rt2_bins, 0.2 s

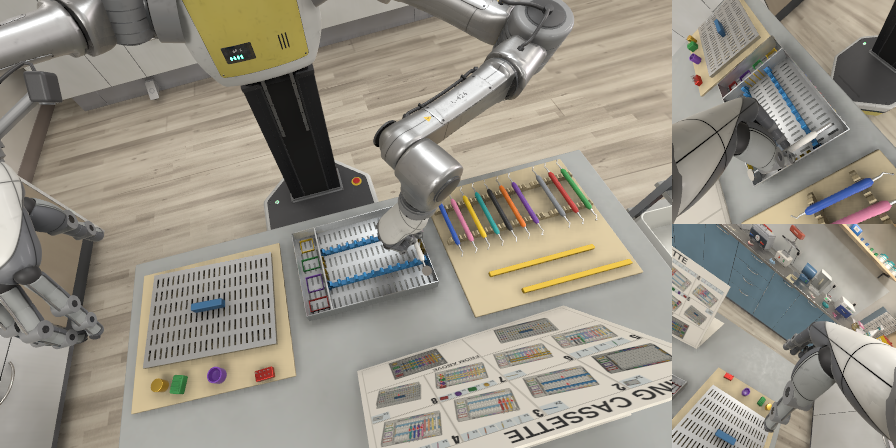R 680 -207 395, 0 0 -100, 100 0 0, 104, tips 9 -10 133, 25 112 135, 7 113 135, -11 113 131. L 577 218 60, 0 43 -90, -2 90 43, 0, tips 17 -40 135, 17 -62 136, 7 -48 72, -11 -44 64. Base. Camera 882 85 721, -50 -2 -87, 21 97 -15

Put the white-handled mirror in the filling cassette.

0 128 128 128 128 128 128 0 128 128 128 128 128 128 128 128 128 128 128 128 128 128 119 129 130 128 255 128 129 128 128 128 128 128 128 128 128 128 128 128 128 128
